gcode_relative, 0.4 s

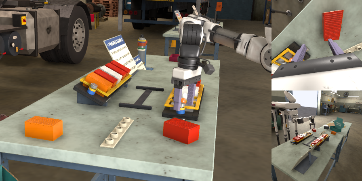R 543 169 90, 3 -2 -100, 41 91 0, 76. Base. Camera 474 1327 427, 19 -95 -25, -98 -20 4

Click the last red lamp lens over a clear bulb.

G91 G1 X-1.7 Y58.5 Z-5.3 A0.9 B1.9 C-4.9 S76.1
